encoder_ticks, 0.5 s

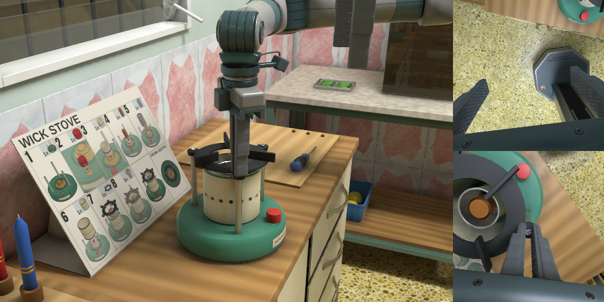R joints 85 4 -88 84 85 -91 -122, 592 94 1051, 0 0 -100, -38 93 0, 10. L joints 122 55 -88 123 -59 103 -108, 435 274 1318, 0 0 -100, 0 -100 0, 128. Torso joints 827. Base. Camera 563 993 1455, 6 -92 -38, -100 -6 0
3018,2089,1047,3004,3014,1010,660,10,3437,2672,1043,3443,1377,3218,815,128,827,0,0,2048

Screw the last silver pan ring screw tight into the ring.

3006,2090,1066,3003,3002,994,1447,6,3439,2671,1044,3441,1379,3220,814,128,825,0,0,2048
